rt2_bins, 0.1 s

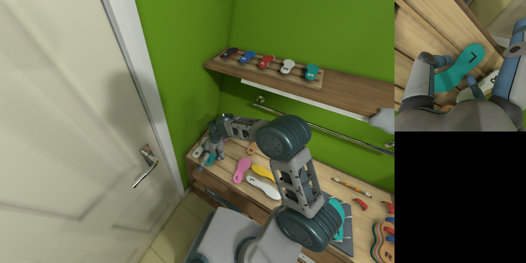R 388 350 792, 0 0 -100, 6 100 0, 52, tips 0 -35 158, 124 0 138, 0 35 157, -124 0 138. Base. Camera 4 205 1495, 53 35 -77, 55 -83 0

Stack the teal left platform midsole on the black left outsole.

0 128 128 127 128 128 128 173 128 128 128 128 128 128 128 128 128 128 128 128 128 128 128
